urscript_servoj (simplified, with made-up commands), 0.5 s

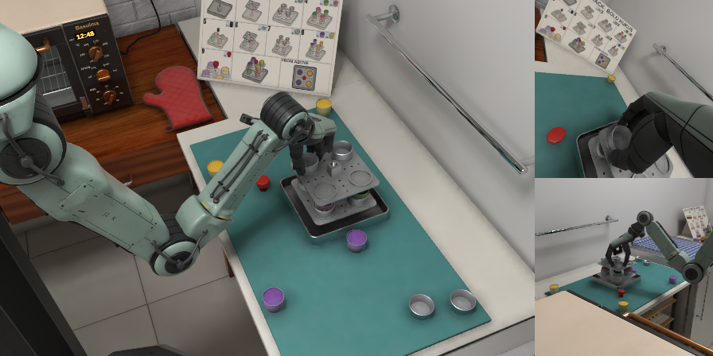R joints -22 18 115 16 -100 -20, 547 271 939, 0 -1 -100, 64 77 0, 41, tips 19 24 149, 31 85 150, 8 84 150, -14 51 67. Torso joints 623. Camera 385 -657 1866, 5 69 -72, 99 -13 -6
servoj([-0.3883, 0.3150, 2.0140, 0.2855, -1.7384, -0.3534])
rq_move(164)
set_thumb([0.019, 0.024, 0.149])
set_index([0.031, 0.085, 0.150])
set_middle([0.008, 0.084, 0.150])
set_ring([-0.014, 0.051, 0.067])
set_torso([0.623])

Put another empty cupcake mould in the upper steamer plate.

servoj([-0.3882, 0.3266, 2.0241, 0.2865, -1.7586, -0.3469])
rq_move(137)
set_thumb([0.019, 0.017, 0.148])
set_index([0.031, 0.094, 0.150])
set_middle([0.008, 0.094, 0.150])
set_ring([-0.014, 0.050, 0.071])
